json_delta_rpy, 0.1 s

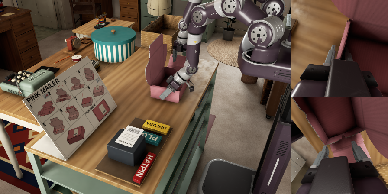R 472 -123 986, 2 0 -100, 99 -15 2, 76. L 482 128 890, 56 25 -79, 18 -97 -17, 28. Base. Camera 57 1255 1689, 35 -75 -56, -91 -42 0

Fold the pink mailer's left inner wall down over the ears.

{"right": {"position": {"x": 2.8, "y": -4.4, "z": 7.3}, "rotation": {"roll": 0.0, "pitch": 0.2, "yaw": -8.1}}, "left": {"grip": 0.28}}
